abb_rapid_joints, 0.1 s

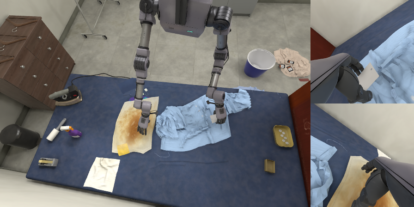R joints 47 -3 2 164 12 -164, 614 -109 78, 0 0 -100, 100 0 0, 96, tips 15 -12 123, 26 105 124, 5 106 125, -16 106 122, -40 102 103. L joints -14 12 83 -16 -40 47, 371 406 85, 0 0 -100, -86 -52 0, 52, tips 16 -13 125, 23 -79 126, 5 -79 126, -14 -87 122, -36 -87 110. Torso joints 680. Base. Camera 946 198 1418, -38 -21 -90, -33 94 -8
T_ROB_R: MoveAbsJ [46.9,-3.4,2.0,163.9,12.4,-163.6], vmax, fine, tool0;
T_ROB_R: g_MoveTo 96.0;
T_ROB_R: Set_thumb [15.0,-12.0,123.1];
T_ROB_R: Set_index [25.9,105.4,124.4];
T_ROB_R: Set_middle [5.0,106.3,125.3];
T_ROB_R: Set_ring [-16.1,106.2,121.7];
T_ROB_R: Set_little [-39.7,102.0,103.2];
T_ROB_L: MoveAbsJ [-14.2,12.0,83.4,-15.8,-39.6,46.8], vmax, fine, tool0;
T_ROB_L: g_MoveTo 51.7;
T_ROB_L: Set_thumb [16.3,-12.7,124.6];
T_ROB_L: Set_index [23.4,-79.4,125.6];
T_ROB_L: Set_middle [5.0,-79.4,125.5];
T_ROB_L: Set_ring [-14.4,-87.3,121.6];
T_ROB_L: Set_little [-36.3,-86.5,109.9];
Set_torso [679.9];
Set_base [0.0,0.0,0.0];

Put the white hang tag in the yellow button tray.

T_ROB_R: MoveAbsJ [46.8,-3.4,2.1,163.8,12.4,-163.5], vmax, fine, tool0;
T_ROB_L: MoveAbsJ [-17.0,19.8,85.4,4.6,-33.5,24.5], vmax, fine, tool0;
T_ROB_L: g_MoveTo 36.7;
T_ROB_L: Set_thumb [17.1,-16.0,124.3];
T_ROB_L: Set_index [23.2,-78.3,125.4];
T_ROB_L: Set_middle [5.0,-77.7,125.3];
T_ROB_L: Set_ring [-14.7,-87.1,121.6];
T_ROB_L: Set_little [-36.2,-87.5,109.5];
